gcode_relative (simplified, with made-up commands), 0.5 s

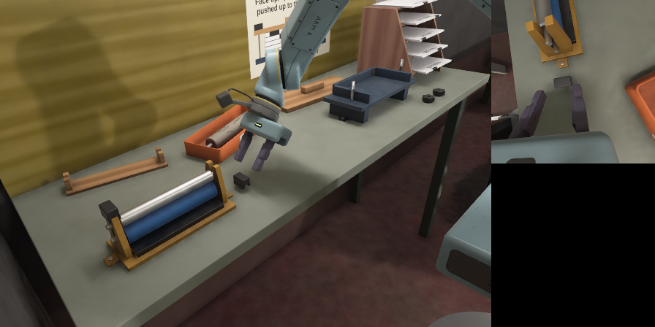R 547 302 57, 0 64 -76, 100 0 0, 43. Camera 65 682 410, 67 -54 -52, -66 -75 -7

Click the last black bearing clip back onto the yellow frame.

G91 G1 X-2.3 Y17.4 Z-20.7
